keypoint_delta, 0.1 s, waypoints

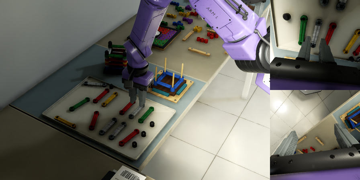R 387 580 1131, 0 100 0, -88 0 -48, 94. L 9 788 945, 1 100 1, -87 0 50, 24. Base. Camera 1622, 0 62 79, 100 0 0

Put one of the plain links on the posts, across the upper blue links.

R500500501 L498505497499499501497500498 B500500500
